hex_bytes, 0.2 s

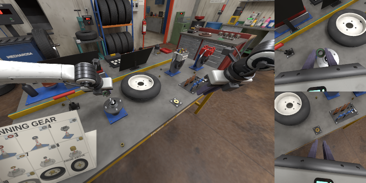R 339 329 346, 1 91 42, 100 -1 0, 22. L -192 379 403, -9 83 55, 99 0 15, 40. Base. Head 0 43. Camera 1365, 0 68 73, 100 0 0

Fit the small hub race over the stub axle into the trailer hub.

800800800800800800D3B73C921760795800891FF5800800800800800
